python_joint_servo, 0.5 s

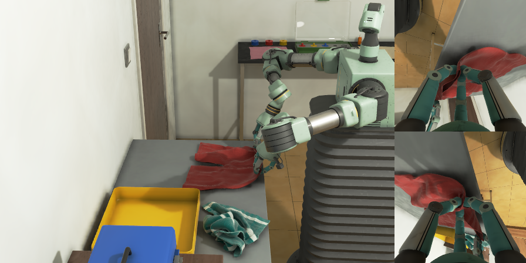R joints 79 38 -105 135 -162 89 128, 412 -106 859, 36 17 -92, -62 77 -10, 3, tips 0 -5 146, 5 7 146, -13 6 146. L joints 86 35 -114 134 -159 83 145, 411 101 858, 36 -17 -92, 52 85 4, 0, tips 0 6 147, 7 -8 148, -7 0 147. Torso joints 371. Base. Camera 447 1830 1891, 10 -89 -45, -99 -10 -2
right.servo_j([1.385, 0.669, -1.835, 2.351, -2.820, 1.561, 2.232])
right.gripper.move(0.003)
right.move_thumb(0.000, -0.005, 0.146)
right.move_index(0.005, 0.007, 0.146)
right.move_middle(-0.013, 0.006, 0.146)
left.servo_j([1.507, 0.618, -1.986, 2.346, -2.782, 1.450, 2.523])
left.gripper.move(0.000)
left.move_thumb(0.000, 0.006, 0.147)
left.move_index(0.007, -0.008, 0.148)
left.move_middle(-0.007, 0.000, 0.147)
torso.move(0.371)
base.move(0.000, 0.000, 0.000)

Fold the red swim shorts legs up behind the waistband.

right.servo_j([1.419, 0.626, -2.020, 2.408, -2.878, 1.496, 2.425])
right.gripper.move(0.036)
right.move_thumb(0.000, 0.023, 0.125)
right.move_index(-0.027, -0.015, 0.114)
right.move_middle(0.021, -0.012, 0.117)
left.servo_j([1.446, 0.596, -2.050, 2.400, -2.865, 1.477, 2.605])
left.gripper.move(0.045)
left.move_thumb(0.000, -0.024, 0.125)
left.move_index(-0.029, 0.017, 0.113)
left.move_middle(0.030, 0.017, 0.112)
